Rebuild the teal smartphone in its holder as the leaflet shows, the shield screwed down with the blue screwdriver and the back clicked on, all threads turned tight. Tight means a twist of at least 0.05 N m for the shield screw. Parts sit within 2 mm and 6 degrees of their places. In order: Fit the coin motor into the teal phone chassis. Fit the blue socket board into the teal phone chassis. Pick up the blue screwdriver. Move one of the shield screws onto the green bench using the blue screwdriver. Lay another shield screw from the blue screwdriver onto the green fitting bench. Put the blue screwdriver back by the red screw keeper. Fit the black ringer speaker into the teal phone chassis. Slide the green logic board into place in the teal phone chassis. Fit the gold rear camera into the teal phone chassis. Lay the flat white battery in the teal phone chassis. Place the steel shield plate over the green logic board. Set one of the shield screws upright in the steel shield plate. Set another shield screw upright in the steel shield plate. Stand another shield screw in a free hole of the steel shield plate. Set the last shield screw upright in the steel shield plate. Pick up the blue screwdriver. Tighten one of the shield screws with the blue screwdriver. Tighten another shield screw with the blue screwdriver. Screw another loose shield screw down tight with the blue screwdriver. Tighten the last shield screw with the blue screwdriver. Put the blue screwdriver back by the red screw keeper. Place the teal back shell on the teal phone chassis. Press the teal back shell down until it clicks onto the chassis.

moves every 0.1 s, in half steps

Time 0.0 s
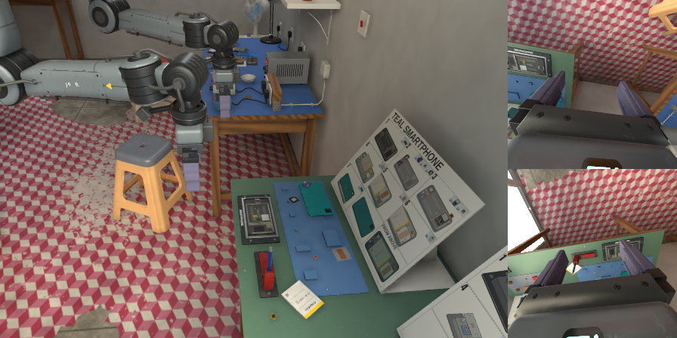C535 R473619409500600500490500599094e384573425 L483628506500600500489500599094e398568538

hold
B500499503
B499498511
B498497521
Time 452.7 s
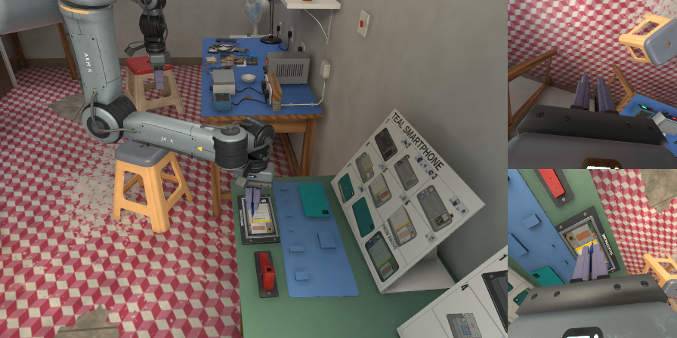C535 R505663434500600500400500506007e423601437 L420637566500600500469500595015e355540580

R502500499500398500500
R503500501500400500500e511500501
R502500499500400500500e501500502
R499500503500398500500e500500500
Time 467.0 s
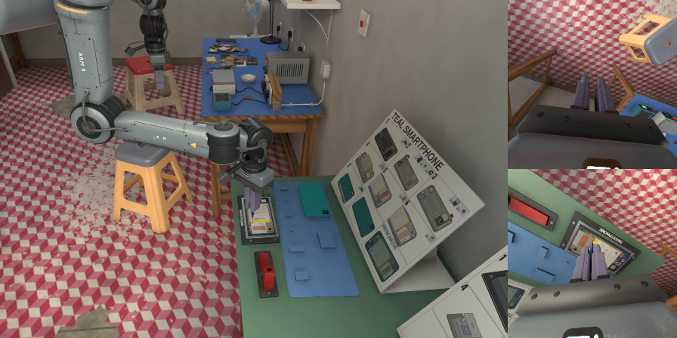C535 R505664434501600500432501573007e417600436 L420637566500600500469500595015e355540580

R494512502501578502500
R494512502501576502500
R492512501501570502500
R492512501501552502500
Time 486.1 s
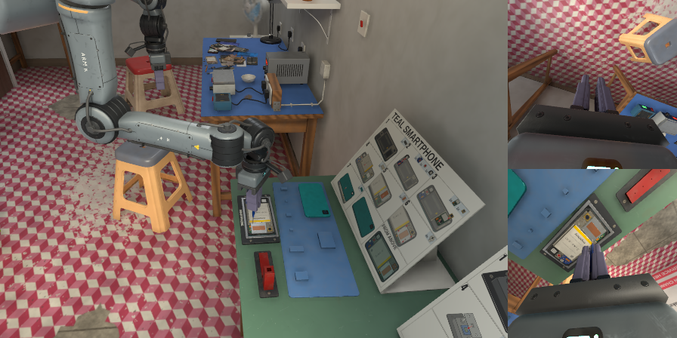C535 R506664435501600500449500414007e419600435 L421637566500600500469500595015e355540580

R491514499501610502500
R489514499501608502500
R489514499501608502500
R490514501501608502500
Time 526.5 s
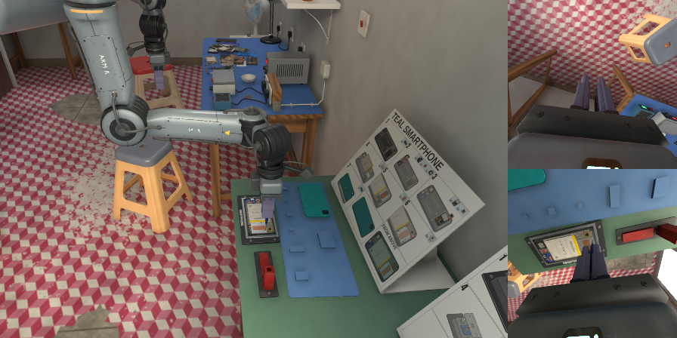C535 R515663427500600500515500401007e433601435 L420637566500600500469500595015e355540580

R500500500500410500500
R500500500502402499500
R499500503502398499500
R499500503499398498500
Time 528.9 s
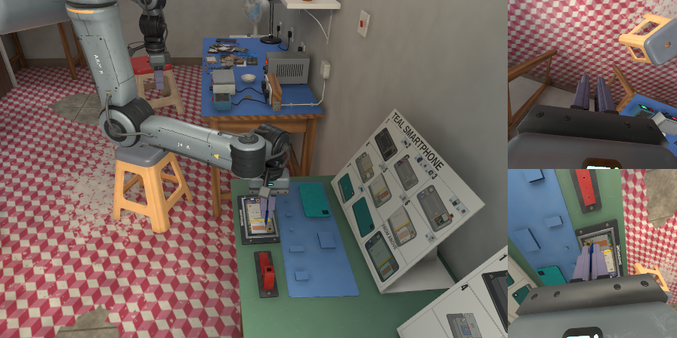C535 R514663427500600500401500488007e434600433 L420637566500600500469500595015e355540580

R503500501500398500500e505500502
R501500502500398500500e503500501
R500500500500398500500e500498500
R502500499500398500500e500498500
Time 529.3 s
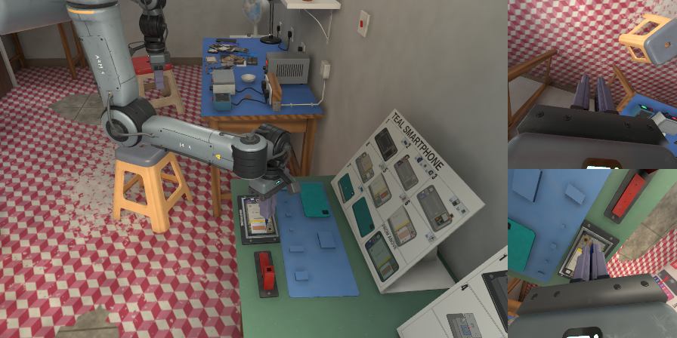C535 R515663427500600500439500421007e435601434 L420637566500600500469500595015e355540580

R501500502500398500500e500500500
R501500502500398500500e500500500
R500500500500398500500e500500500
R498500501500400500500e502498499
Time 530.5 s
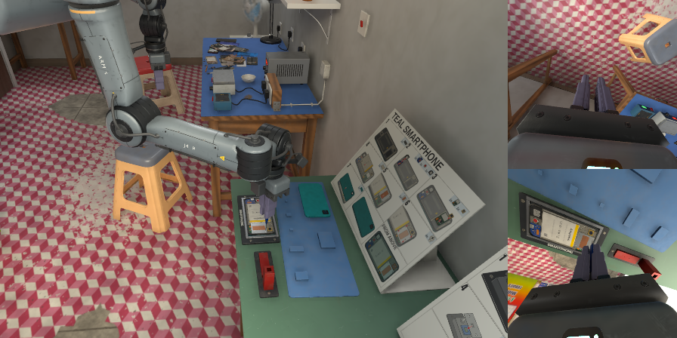C535 R515663427500600500562501421007e438600433 L420637566500600500469500595015e355540580

hold
R500502500
R501504497
hold
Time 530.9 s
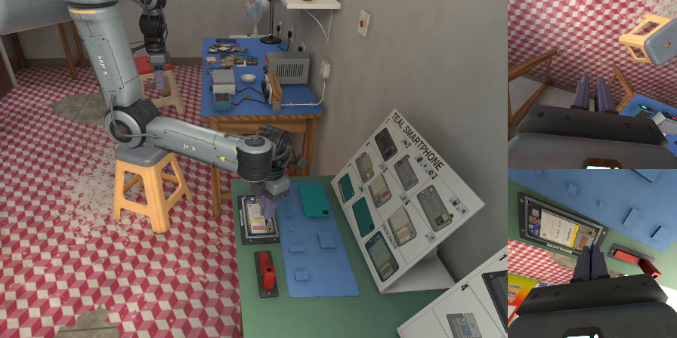C535 R515663427500600500561500421007e437600432 L420637566500600500469500595015e355540580

R499502498
hold
R498502501
R498504501
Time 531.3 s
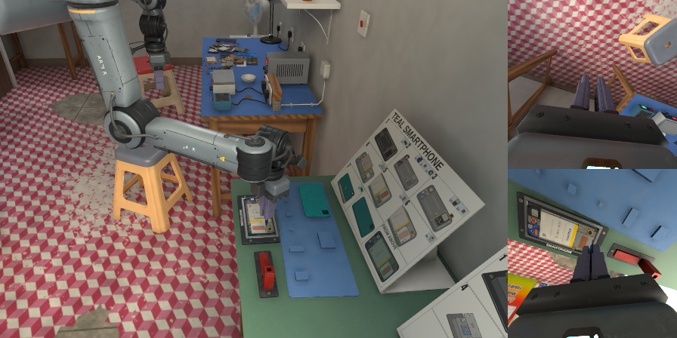C535 R515664427500600500561500421007e437600431 L420637566500600500469500595015e355540580

R496506501500502500500
R496506499500512500500
R496508499500524500500
R496508499500540500500
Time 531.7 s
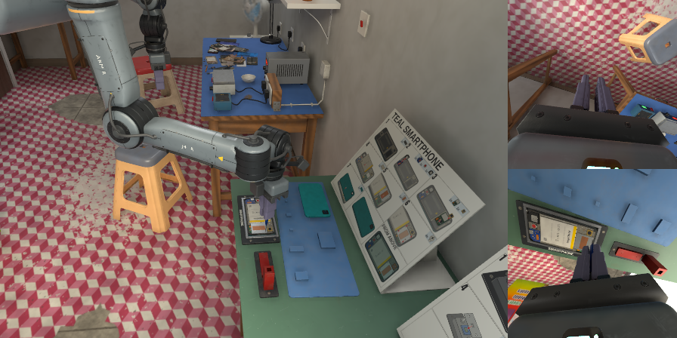C535 R514664427500600500550500414007e436600432 L420637566500600500469500595015e355540580

R496508499498554501500
R496508499500570500500
R496508499500584500500
R496508499500594500500
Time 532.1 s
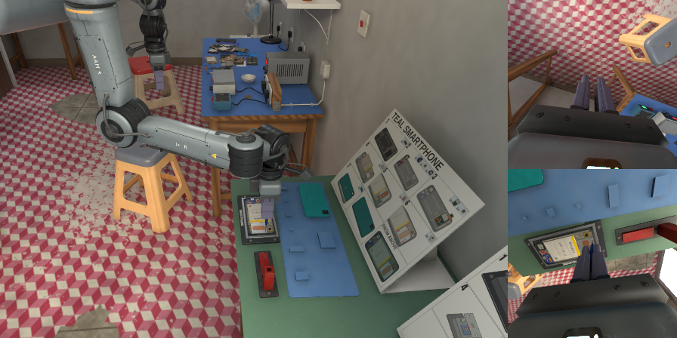C535 R514664427500600500496500400007e432601433 L420637566500600500469500595015e355540580

R496508499501600502500
R496508499501602502500
R496508499500604500500
R495508498500604500500
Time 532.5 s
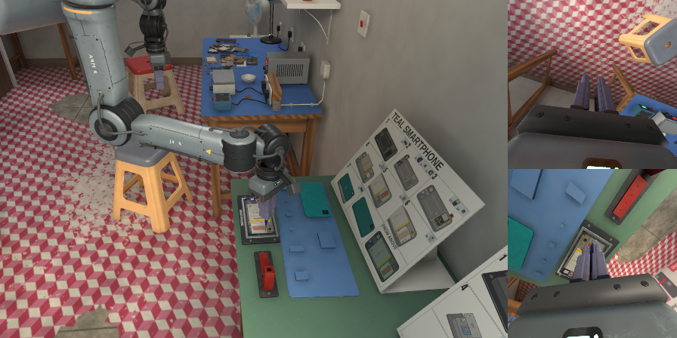C535 R514664427500600500427500432007e428601435 L420637566500600500469500595015e355540580

R495508498501604502500
R496508499501604502500
R496508499500604500500
R496508499500604500500
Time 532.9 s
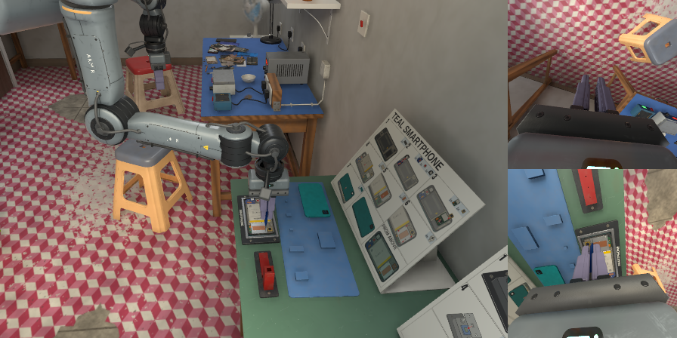C535 R514664427500600500400500504007e425601436 L420637566500600500469500595015e355540580

R496508499500604500500
R496508499501602502500
R496508499501604502500
R496508499498604501500
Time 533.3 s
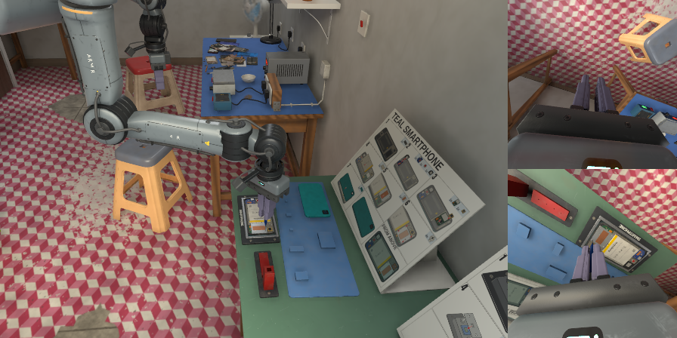C535 R514664427500600500432500573007e424601436 L420637566500600500469500595015e355540580

R496508499498604501500
R495508498500604500500
R496508499501604502500
R496508499501604502500
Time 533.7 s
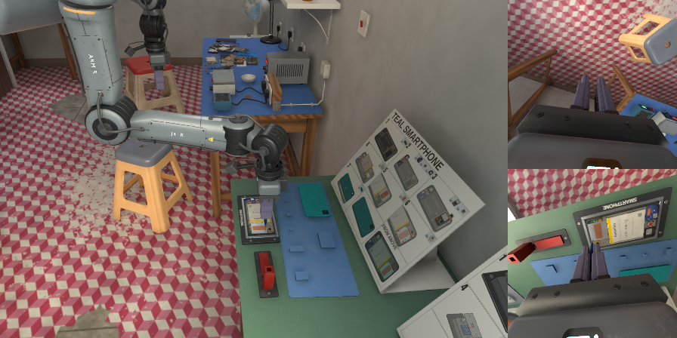C535 R514664427500600500504500600007e425601436 L420637566500600500469500595015e355540580

R496510499499602503500e522500503
R496510499500604500500
R496508499500604500500
R497508499500604500500
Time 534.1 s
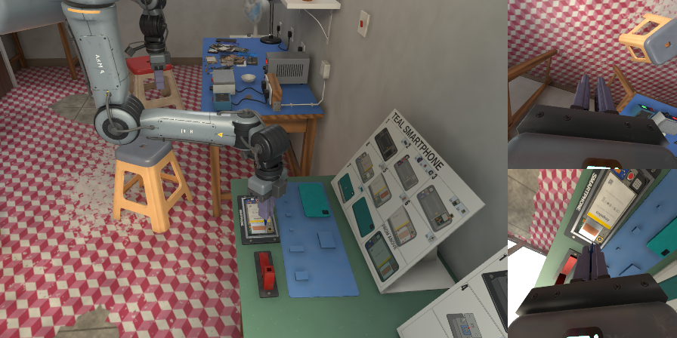C535 R514664427500600501573499568007e429601436 L420637566500600500469500595015e355540580

R498510501499604503500
R497508499500604500500
R497508499500604500500
R497510499498604501500e512498517
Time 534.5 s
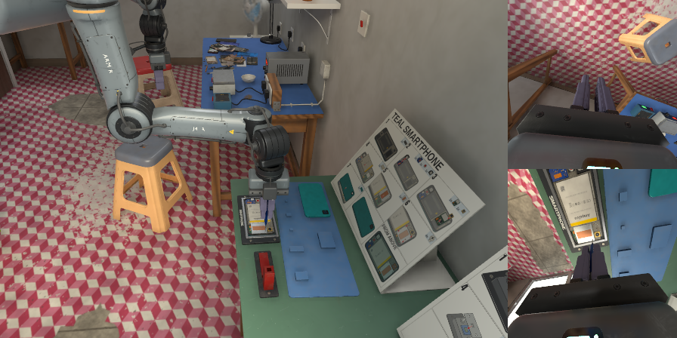C535 R514664427499600500600501496007e435600437 L420637566500600500469500595015e355540580

R497510499498602501500e498500511
R495508498499604498500e494502515
R495508498498604501500e499502511
R497510497498604501500e501500508
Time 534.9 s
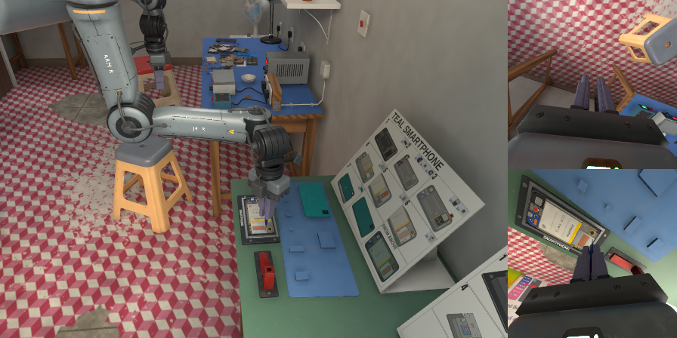C535 R514664427500600501568500427007e435600438 L420637566500600500469500595015e355540580

R497510497499604503500e500500506
R497508497498604501500e501500508
R495508498498602501500e499500511
R495508498498590501500e498500507
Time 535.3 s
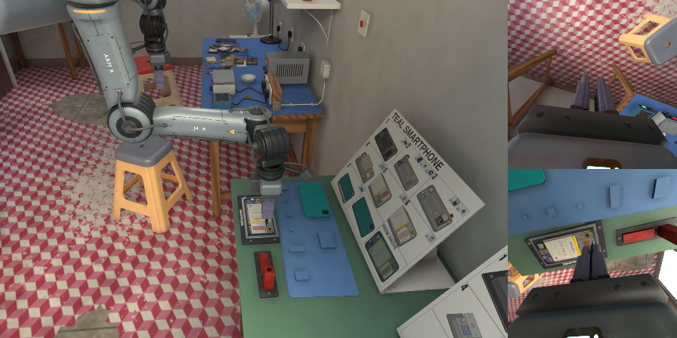C535 R515664427501600500498500400007e435600438 L420637566500600500469500595015e355540580

R495508498501574502500e498500505
R495508498499554503500e501502502
R495508498499534503500e501500504
R495508498499516503500e501500504
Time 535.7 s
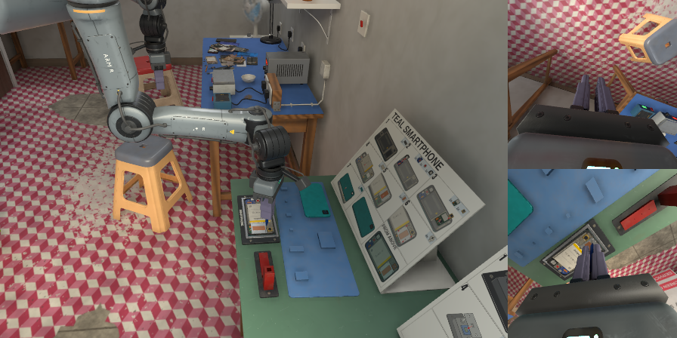C535 R515664427500600501464501407007e435600438 L420637566500600500469500595015e355540580

R493508498498506501500e500500506
Re499502504
hold
R496508499
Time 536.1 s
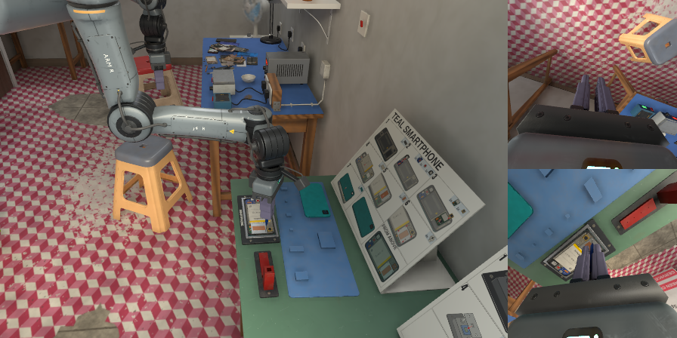C535 R515664427501600500463501407007e435600439 L420637566500600500469500595015e355540580

R497504499
R500500500
R500498500
R502494499501498502500
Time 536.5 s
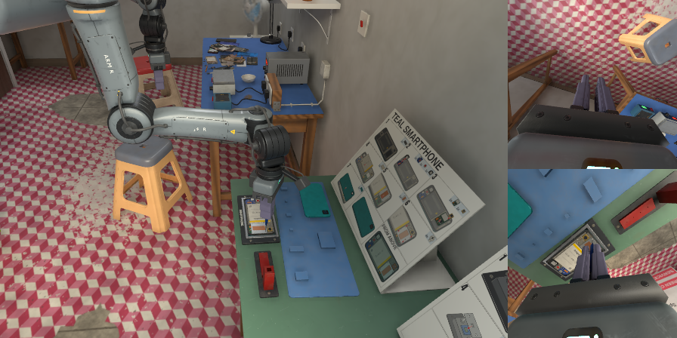C535 R514663427500600500463500407007e436600437 L420637566500600500469500595015e355540580

R502496499500488500500
R500498500500476500500
R499500503502460499500
R502500499500446500500
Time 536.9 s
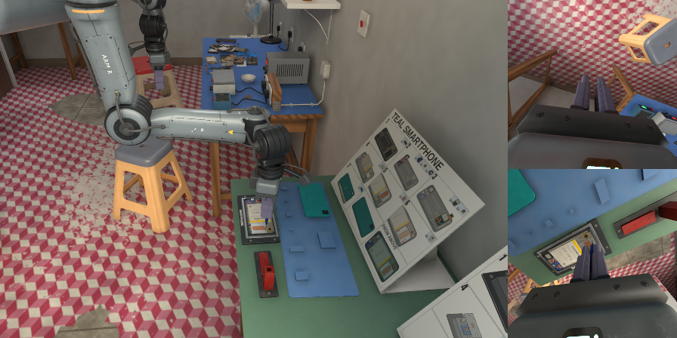C535 R515663427500600500486500401007e435600435 L420637566500600500469500595015e355540580

R501500502500432500500
R500500500500418500500
R498500501502408499500
R500500500502402499500
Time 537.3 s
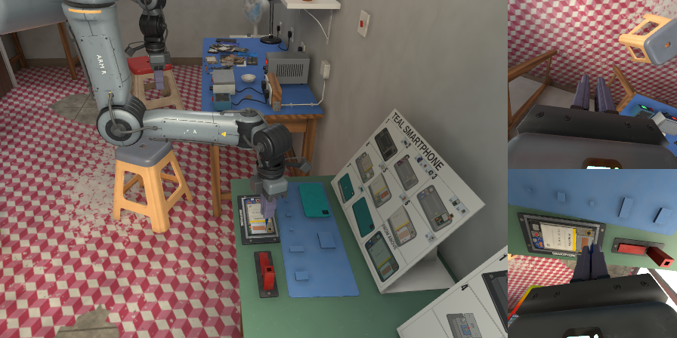C535 R515663427499600500549500413007e431601434 L420637566500600500469500595015e355540580

R499500503500400500500
R499500503499400498500
R498500501502398499500
R498500501502398499500
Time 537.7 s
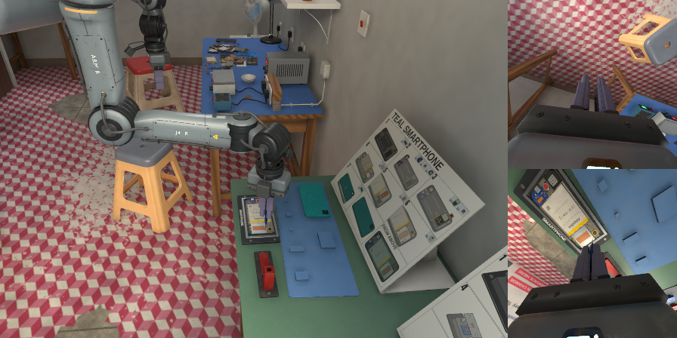C535 R514663427500600500596500473007e427601435 L420637566500600500469500595015e355540580

R500498500500398500500
R499500498500400500500
R499500498502400499500
R498500501502398499500
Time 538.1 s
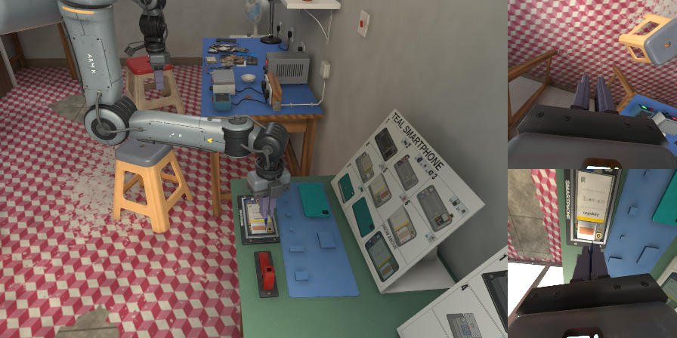C535 R514663427500600501587500549007e425601435 L420637566500600500469500595015e355540580

R500500500500398500500
R499500498500398500500
R499500498500398500500
R500500500500400500500
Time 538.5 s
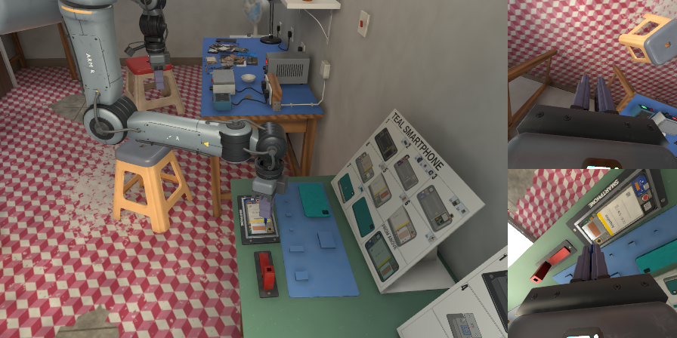C535 R514663427500600500526500596007e424601436 L420637566500600500469500595015e355540580

R500500500500400500500
R501500497500398500500e517500500
R501500497500398500500
R502500499502398499500
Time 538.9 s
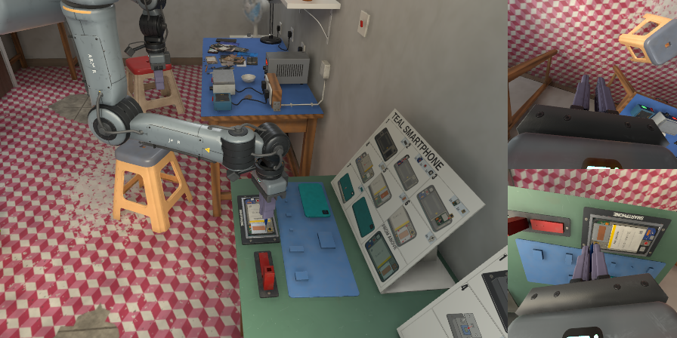C535 R514663426500600500450500587007e427601435 L420637566500600500469500595015e355540580

R501500502503398501500
R500500500500400500500
R502500499500400500500
R500500500500398500500
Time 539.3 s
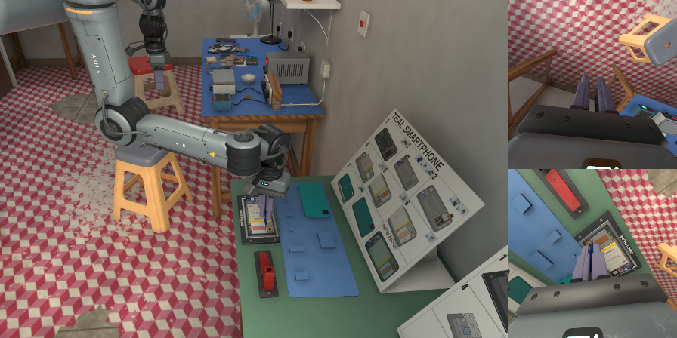C535 R514663427500600500404500527007e431601435 L420637566500600500469500595015e355540580

R502500499500398500500
R502500499500398500500e517498494
R502500499500398500500e506500500
R501500502500398500500e501500502
